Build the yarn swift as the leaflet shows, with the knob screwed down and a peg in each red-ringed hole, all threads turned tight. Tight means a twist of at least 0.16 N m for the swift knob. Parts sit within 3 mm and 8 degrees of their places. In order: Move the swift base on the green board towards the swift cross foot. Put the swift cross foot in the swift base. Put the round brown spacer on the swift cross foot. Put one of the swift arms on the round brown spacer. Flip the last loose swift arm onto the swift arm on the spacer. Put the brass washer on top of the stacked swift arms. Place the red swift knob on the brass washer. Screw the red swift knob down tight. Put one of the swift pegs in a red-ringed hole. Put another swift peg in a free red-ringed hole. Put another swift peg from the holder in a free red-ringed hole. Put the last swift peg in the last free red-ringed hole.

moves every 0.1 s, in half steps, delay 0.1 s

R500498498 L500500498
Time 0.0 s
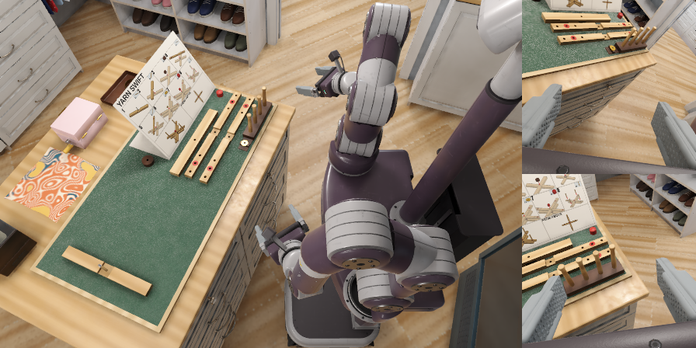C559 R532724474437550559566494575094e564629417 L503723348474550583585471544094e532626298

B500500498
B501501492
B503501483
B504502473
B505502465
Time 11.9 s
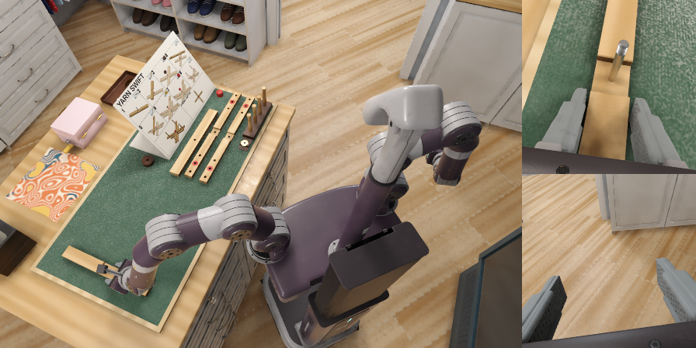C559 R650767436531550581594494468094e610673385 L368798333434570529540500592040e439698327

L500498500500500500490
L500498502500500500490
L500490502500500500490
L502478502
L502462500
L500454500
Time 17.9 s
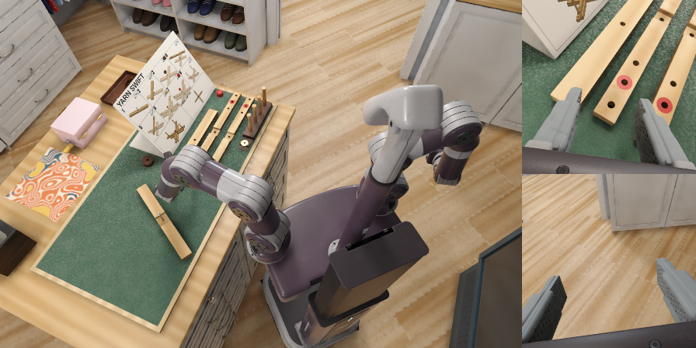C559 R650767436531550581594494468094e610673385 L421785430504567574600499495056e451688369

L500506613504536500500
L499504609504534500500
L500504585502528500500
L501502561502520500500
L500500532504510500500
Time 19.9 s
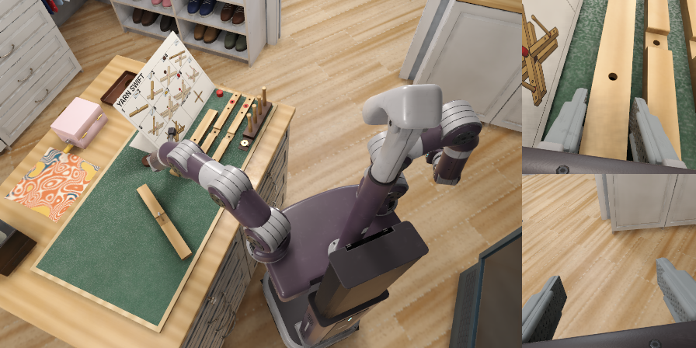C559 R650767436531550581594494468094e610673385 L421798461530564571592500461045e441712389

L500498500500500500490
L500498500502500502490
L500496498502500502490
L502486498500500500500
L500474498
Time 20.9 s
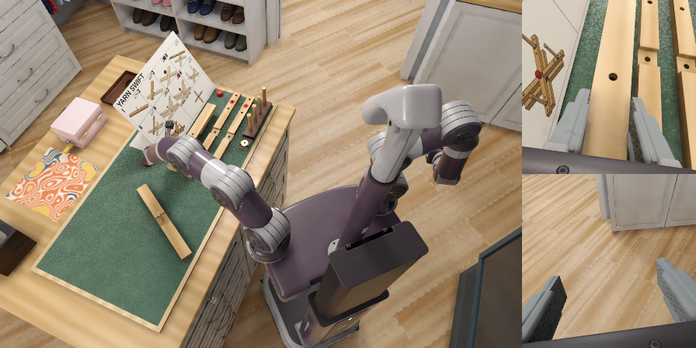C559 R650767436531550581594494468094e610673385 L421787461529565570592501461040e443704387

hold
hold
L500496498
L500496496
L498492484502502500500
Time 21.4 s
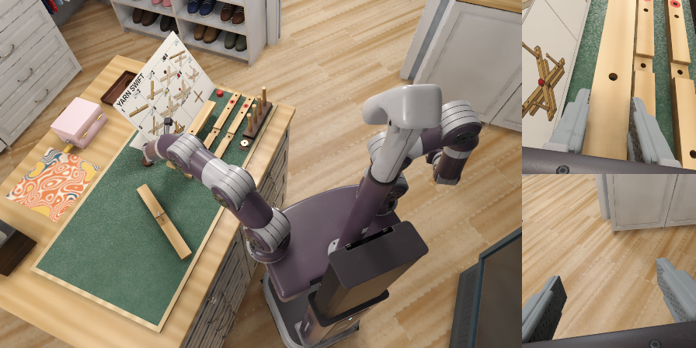C559 R650767436531550581594494468094e610673385 L421784461530564570592500461040e444702387

L492488467502506500500
L483478441500512500500
L476470416500516500500
L472464400500518498500
L473464394500518498500
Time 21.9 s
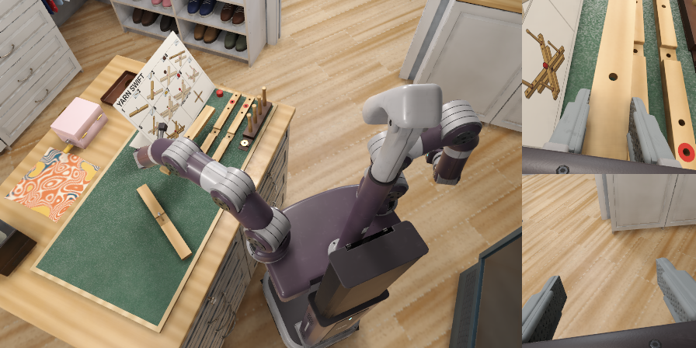C559 R650768436531550581594494468094e610673385 L418780450535564568589501454040e441699381

L471464394500518500500
L471464392500520500500
L471468392500520500500
L469472389500520500500
L469480389498520498500
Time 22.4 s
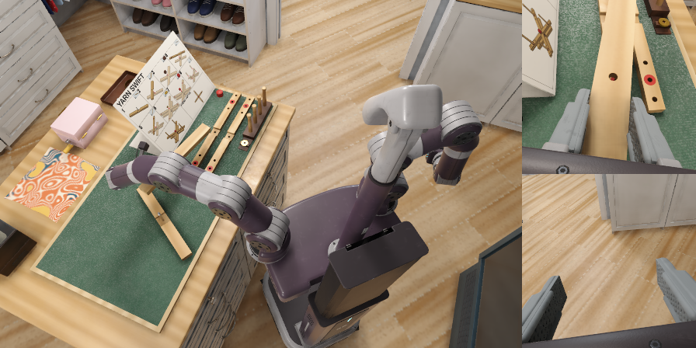C559 R650767436531550581594494468094e610673385 L410771422546564562580501440040e436695367

L469484389498520498500
L469498389500518500500
L471512390500518500500
L473528396500518500500
L474538404500518500500
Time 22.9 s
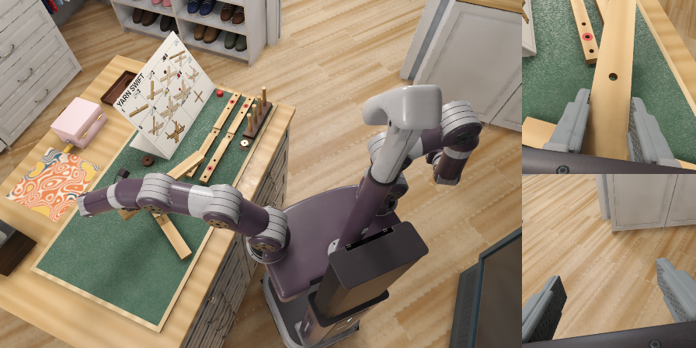C559 R650767436531550581594494468094e610673385 L402769394556564553568501427040e429700354

L479538423500514500500
L487528446498510500500
L496514471
L501504490500502500500
hold
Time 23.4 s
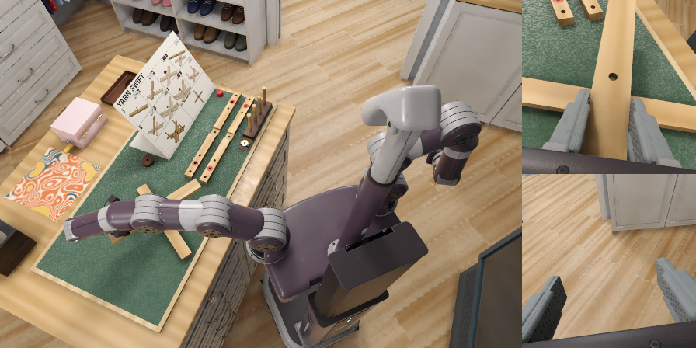C559 R649767436531550581594494468094e610673385 L396777376562564546560501420040e423711347

hold
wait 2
L502496498
hold
L504498499
hold
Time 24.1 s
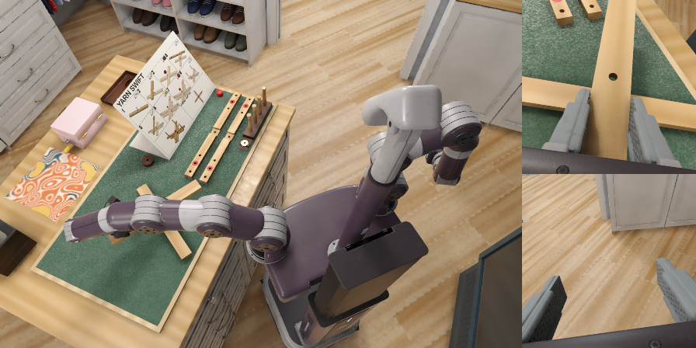C559 R649767436531550581594494468094e610673385 L397777376562564546560501420040e423711347

hold
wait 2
L502502500
L502506502
L502510502
L502510502
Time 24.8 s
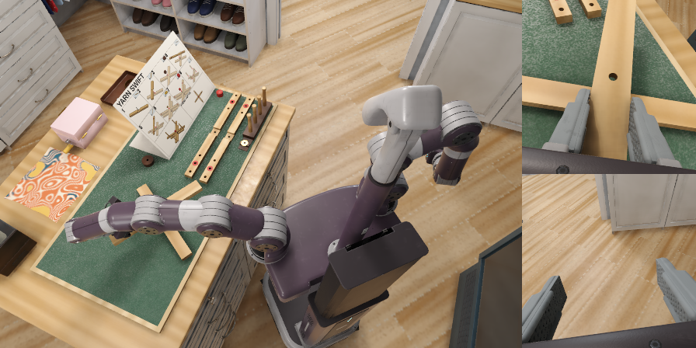C559 R650767436531550581594494468094e610673385 L397779376562564546560501420040e423712347

L502508502
L502506502498500500500
L502506502
L502506500
L502506500
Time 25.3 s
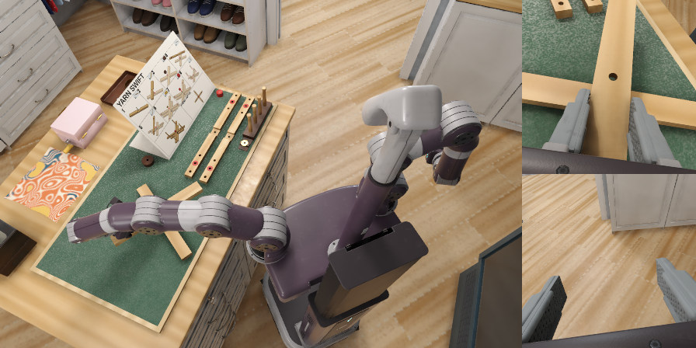C559 R649767436531550581594494468094e610673385 L397781377562564546560500420040e422714347

L502504500
L502504500
L502504500
L502506500
L502504500
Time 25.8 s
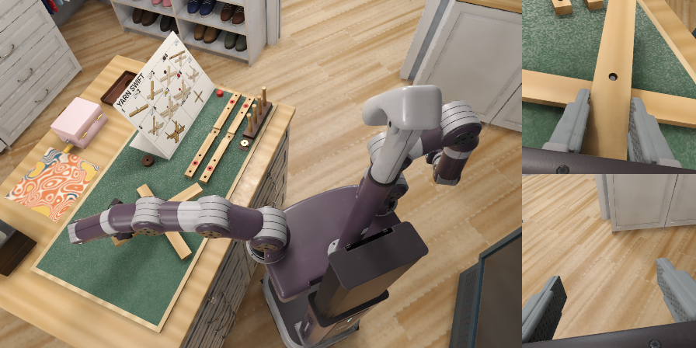C559 R649767436531550581594494468094e610673385 L397783377562564546560500420040e422715347

L502504500
L502504500
L502504500
L502504500
L502506500
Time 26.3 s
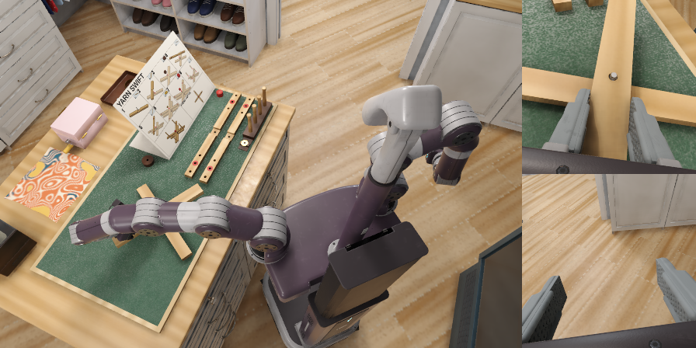C559 R649767436531550581594494468094e610673385 L397785377562564546560500420040e421716347

L502508500
L502508500
L502508500
L502508500
L502508500
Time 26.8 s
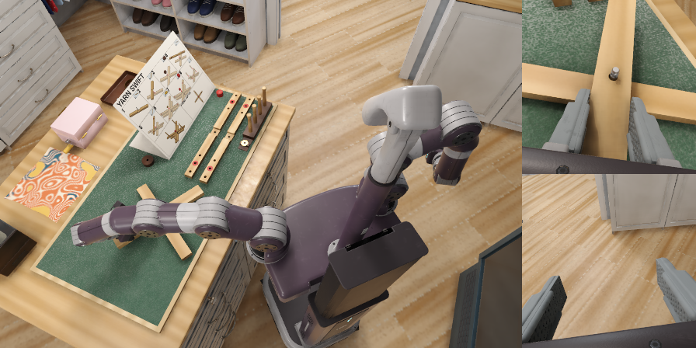C559 R649767436531550581594494468094e610673385 L397788377562564546560500420040e421718347

L502510500
L502510500
L502510500
L502508500
L502508500
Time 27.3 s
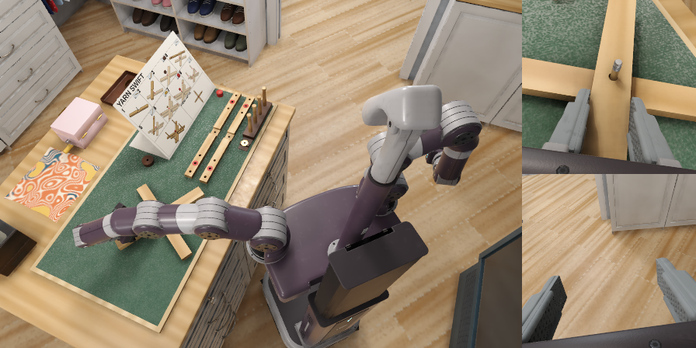C559 R649767436531550581594494468094e610673385 L397791377562564546560500420040e421721347

L502508500
L504510500
L504510500
L502508500
L500508500
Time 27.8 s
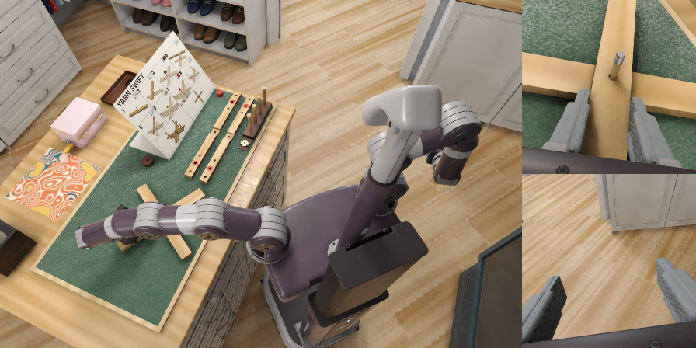C559 R649767436531550581594494468094e610673385 L397794377562564546560500420040e420723347

L502508500
L502510500
L502510500
L502506500
L502502500
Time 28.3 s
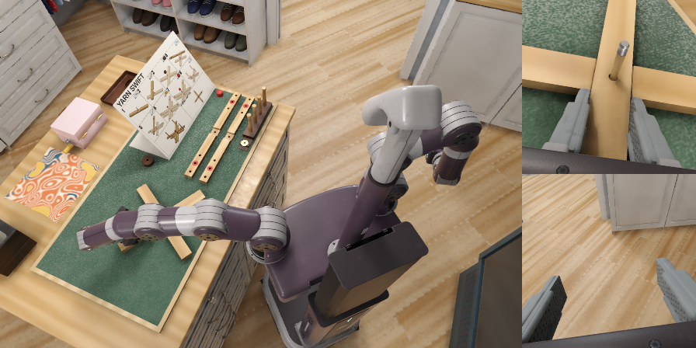C559 R649767436531550581594494468094e610673385 L397797377562564546560500420040e420725347

hold
hold
L502500500500500500516
hold
hold
hold
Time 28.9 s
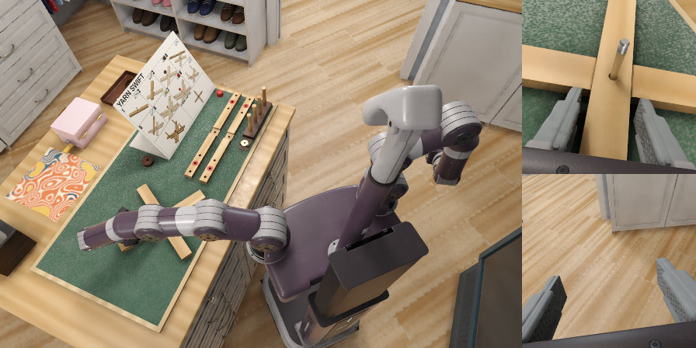C559 R649767436531550581594494468094e610673385 L397798377562564546560500420056e420726347

L502496500
L500484498
L497468496500500500508
L490444503500496500500
L484424514500492500500
L482422544502486498500
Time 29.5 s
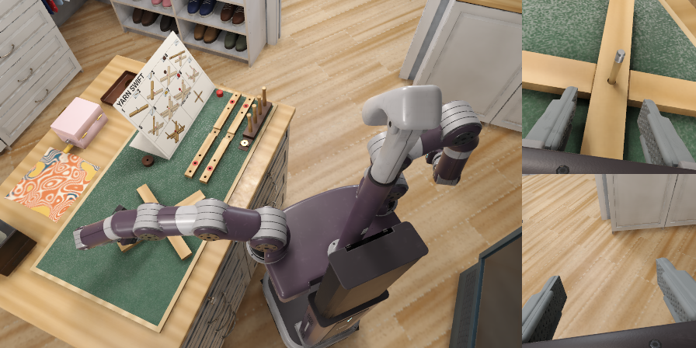C559 R649767436531550581594494468094e610673385 L395792377561564547560500420064e420722347

L483430574504478497500
L484448597506470497500
L481464606506466497500
L480484608506466497500
L478498612506464497500
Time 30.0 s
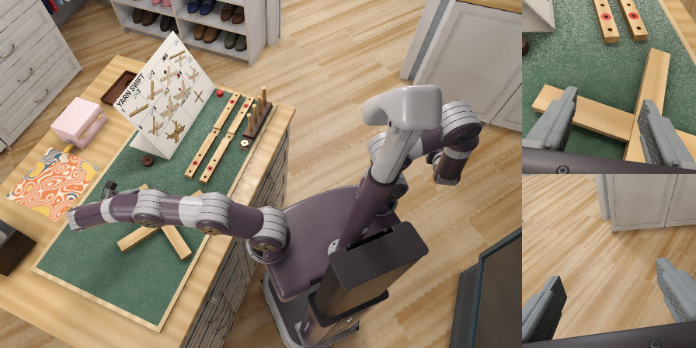C559 R650767436531550581594494468094e610673385 L390776396552561560576501435064e422713353

L478512612506464497500
L478520610506464499500
L478528608506464499500
L479530606506464499500
L477530602506466499500
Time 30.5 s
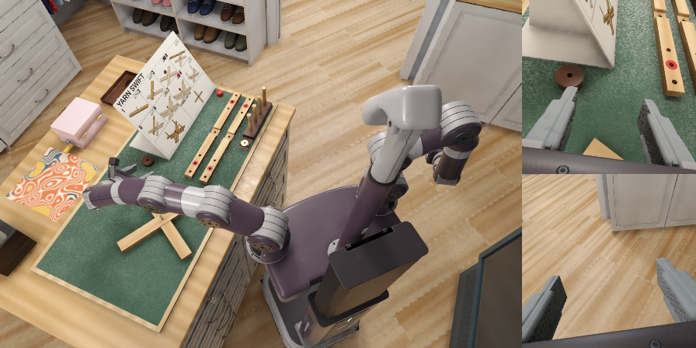C559 R650767436531550581594494468094e610673385 L385779424533557576592500460064e424715364

L478528596506466499500
L482524578504472499500
L489516553504480500500
L495508528502488500500
L499502510
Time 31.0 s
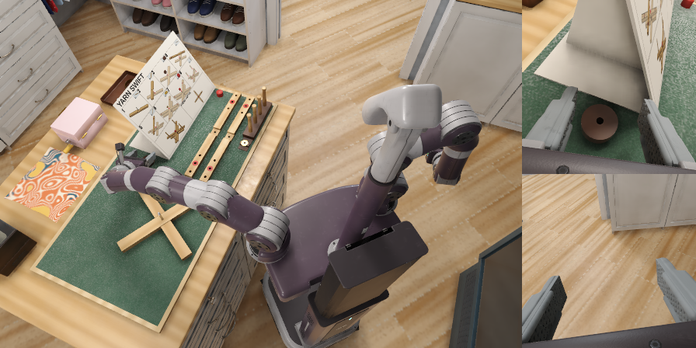C559 R649767436531550581594494468094e610673385 L380786446514553583599499484064e426721374

hold
hold
hold
hold
L500510498500500502500
L500524498
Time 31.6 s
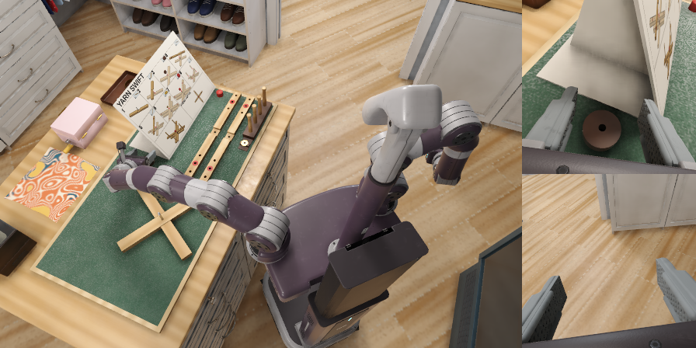C559 R650767436531550581594494468094e610673385 L379787448512553584599499486064e427721375

L500536498
L500540498502500500500
L500536498
L502528498
L502514500
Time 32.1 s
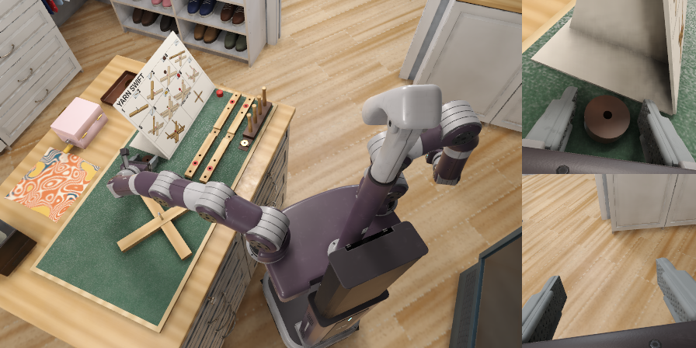C559 R649767436531550581594494468094e610673385 L379796447512553584599500486064e426729375

L502504500
hold
hold
L500498498500500500460
L502498498500500500460
L502498498500500502460
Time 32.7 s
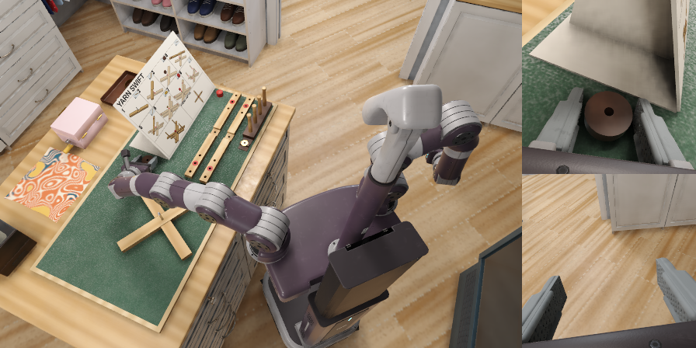C559 R650767436531550581594494468094e610673385 L379798447512553584599500486044e426731375

L502498500500500502490
L500490500500500500490
L500478500500500500490
L500460498500500500500
L502444498
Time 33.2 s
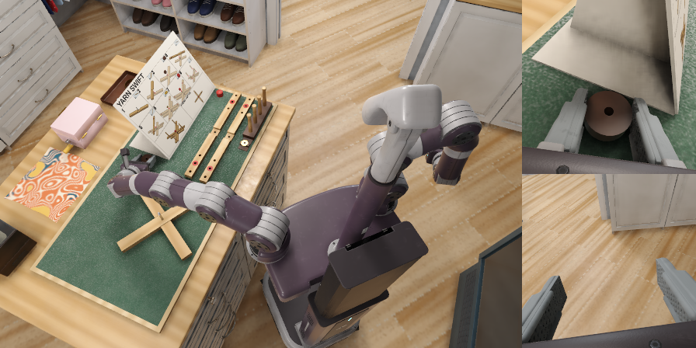C559 R649767436531550581594494468094e610673385 L379795447511553584599501486044e426729375

L504442499
L504450499
L502468500
hold
hold
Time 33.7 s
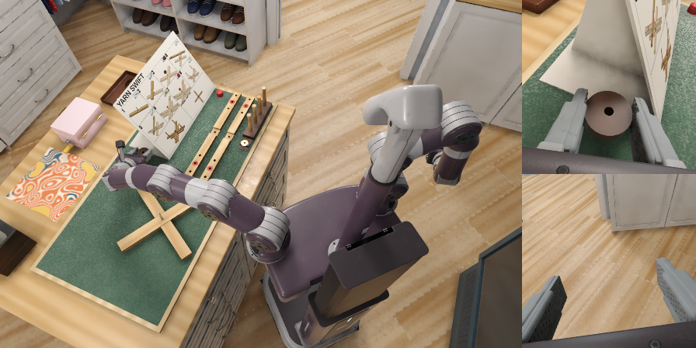C559 R650767436531550581594494468094e610673385 L379784447512553584599501486044e427720374

hold
hold
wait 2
L502496496
hold
hold
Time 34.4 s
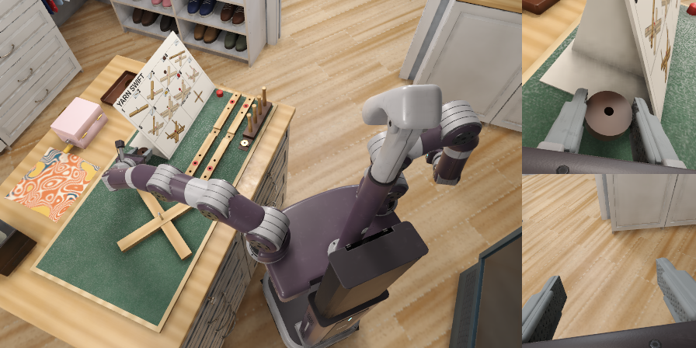C559 R650767436531550581594494468094e610673385 L379784447512553584599500486044e427719374

hold
L507488489
L515478476
L526462457
L535448442
L543438433
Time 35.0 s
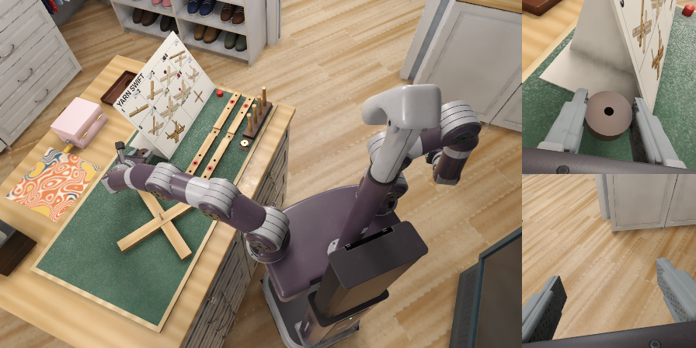C559 R649767436531550581594494468094e610673385 L382780443511553584599501487044e429712371

L547436431
L553434434
L560434441
L568434452
L577436465
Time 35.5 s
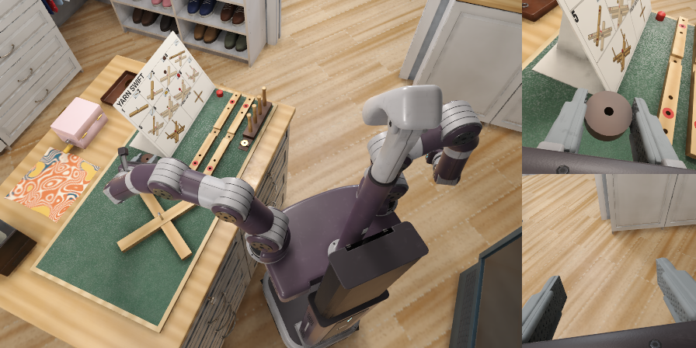C559 R650767436531550581594494468094e610673385 L394764426510552584599501487044e439691361

L585440480
L590442491
L593446501
L594448510
Re498500500 L591452513e575452493
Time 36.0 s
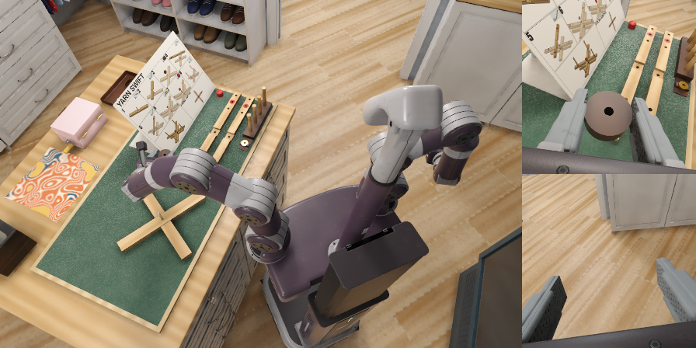C559 R650767436531550581594494468094e610673385 L415749421510553584599501487044e459673356

L583456512
L564468508
L544478505
L522488503
hold
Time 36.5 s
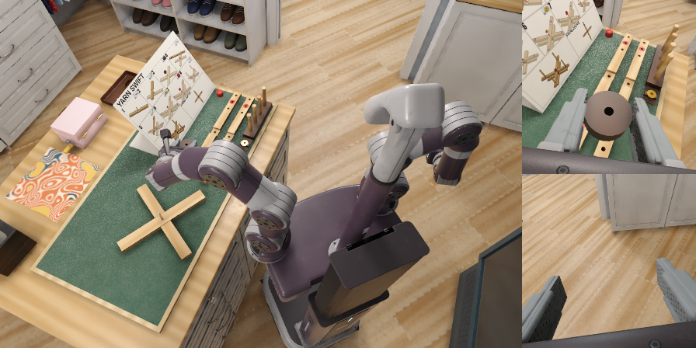C559 R650768436531550581594494468094e610673385 L433739423511553584599501486044e475664354

hold
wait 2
L500498500
hold
L498498502
L498500502
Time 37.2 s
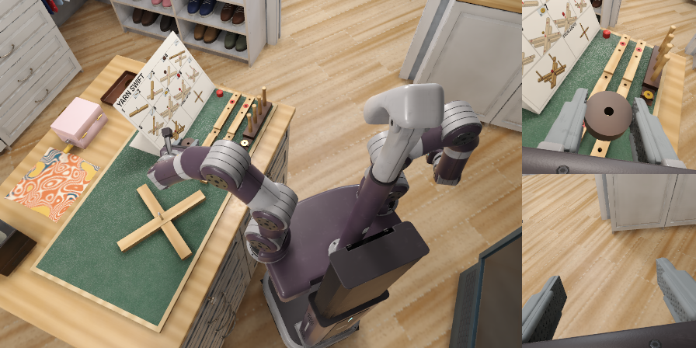C559 R650767436531550581594494468094e610673385 L434739423512553584599501486044e476664353

hold
hold
hold
B500499504
B501497516
B503493532
